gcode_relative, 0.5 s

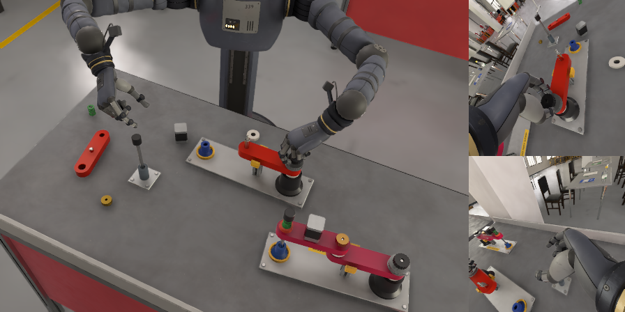R 651 -227 262, 13 75 -64, 98 -17 0, 40, tips 15 9 124, 15 84 126, 6 44 75, -10 40 66, -21 39 60. L 647 193 144, 0 -1 -100, -28 96 -1, 27, tips 14 -26 124, 24 -67 125, 5 -69 125, -10 -43 56, -22 -41 51. Base. Camera 1448 40 1077, -64 -1 -77, -8 100 5

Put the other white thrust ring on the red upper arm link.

T2 G91 G1 X0.0 Y1.0 Z-0.1 A0.5 B0.2 C-8.5 S12.6
